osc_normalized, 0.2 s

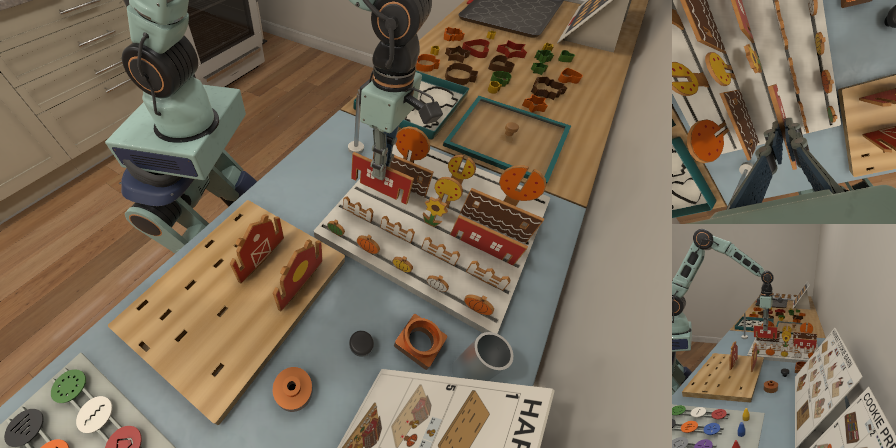R 504 -88 143, 1 0 -100, -38 -93 0, 6. Base. Camera 518 -594 609, -13 60 -79, 98 21 0

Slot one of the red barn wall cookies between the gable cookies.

[-0.149, -0.209, 0.127, 0.000, 0.000, 0.000, 0.90, 0.000, 0.000, 0.000]
